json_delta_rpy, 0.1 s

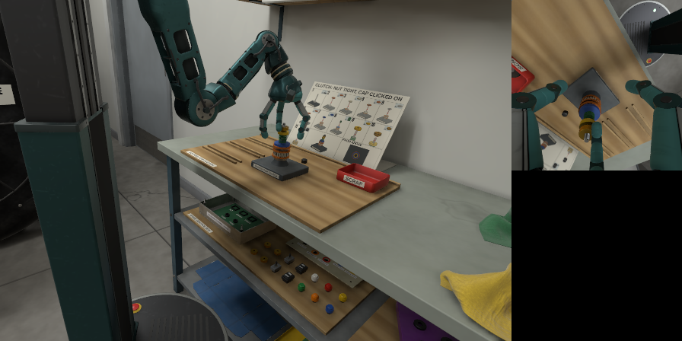R 410 103 164, 0 0 -100, -80 60 0, 94, tips 0 -58 152, 50 29 153, -43 25 152. Base. Camera 154 -738 398, 20 90 -38, 98 -19 6

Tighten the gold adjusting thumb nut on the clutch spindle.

{"arm": {"position": {"x": 3.5, "y": 7.2, "z": -0.1}, "grip": 0.68}}
